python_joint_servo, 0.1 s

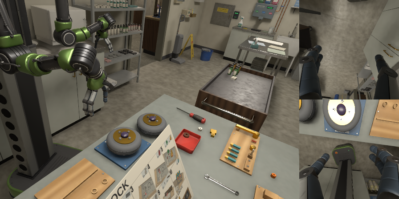R joints 9 6 104 42 -106 102, 499 -216 199, 1 0 -100, -12 -99 0, 100, tips 0 -59 146, 12 58 146, -12 58 147. L joints 63 -8 118 -43 -111 -86, 165 550 194, 4 13 -99, -98 17 -1, 126, tips 0 75 145, 12 -74 147, -12 -74 147. Torso joints 845. Base. Camera 816 -837 648, -14 85 -50, 97 23 12
right.servo_j([0.158, 0.108, 1.821, 0.733, -1.854, 1.774])
right.gripper.move(0.100)
right.move_thumb(0.000, -0.059, 0.146)
right.move_index(0.012, 0.058, 0.146)
right.move_middle(-0.012, 0.058, 0.147)
left.servo_j([1.100, -0.132, 2.066, -0.746, -1.930, -1.496])
left.gripper.move(0.126)
left.move_thumb(0.000, 0.075, 0.145)
left.move_index(0.012, -0.074, 0.147)
left.move_middle(-0.012, -0.074, 0.147)
torso.move(0.845)
base.move(0.000, 0.000, 0.000)

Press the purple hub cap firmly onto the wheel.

right.servo_j([0.169, 0.064, 1.890, 0.743, -1.889, 1.793])
right.move_middle(-0.012, 0.058, 0.146)
left.servo_j([1.096, -0.131, 2.064, -0.747, -1.931, -1.494])
